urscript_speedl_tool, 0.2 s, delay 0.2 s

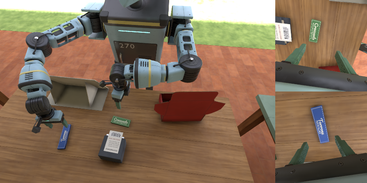R -436 752 352, 0 100 0, -100 0 -4, 74. L -89 671 462, -1 100 0, 29 0 96, 82. Base. Camera 867, 0 79 62, 100 0 0

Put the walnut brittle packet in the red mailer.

speedl(in_tool([0.000, 0.000, 0.000, 0.00, 0.00, 0.00]), a=5) # right
rq_move(84) # right
speedl(in_tool([-0.004, -0.080, 0.158, 0.00, 0.00, 0.00]), a=5) # left
rq_move(66) # left
set_base([0.000, 0.000, 0.00])
